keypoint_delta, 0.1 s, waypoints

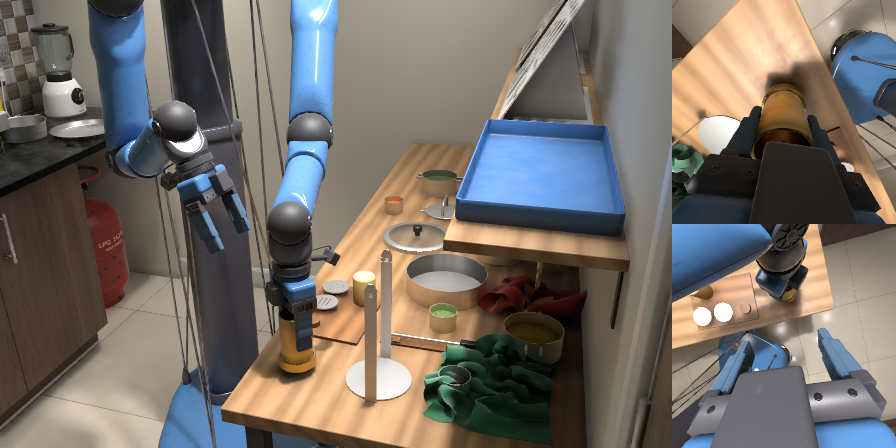R -207 494 1066, 38 91 -19, -37 -4 -93, 89. L -89 668 1000, 0 100 -3, -46 3 89, 60. Base. Camera 740, -1 41 91, 100 2 0

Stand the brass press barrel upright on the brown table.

R499501508458523480508478473 L501509501490501515507500484 B500501500
